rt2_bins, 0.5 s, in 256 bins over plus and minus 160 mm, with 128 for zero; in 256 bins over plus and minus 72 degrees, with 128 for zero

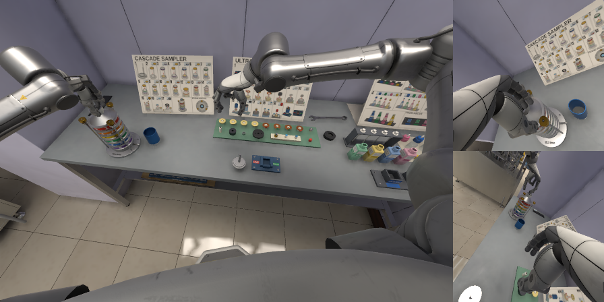R 601 -100 1072, 0 0 -100, 51 86 0, 57, tips 13 14 134, 25 88 136, 7 88 135, -11 44 71. L 690 373 1071, 1 0 -100, -99 -15 -1, 36, tips 14 -25 134, 25 -77 136, 7 -76 136, -11 -44 71. Base. Camera 128 -11 1482, 58 -9 -81, -16 -99 0

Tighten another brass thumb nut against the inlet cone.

0 128 128 128 128 128 128 114 128 128 128 128 128 128 128 128 128 128 128 128 128 127 89 128 128 129 166 128 128 128 128 128 128 128 128 128 128 128 128 128 128 128
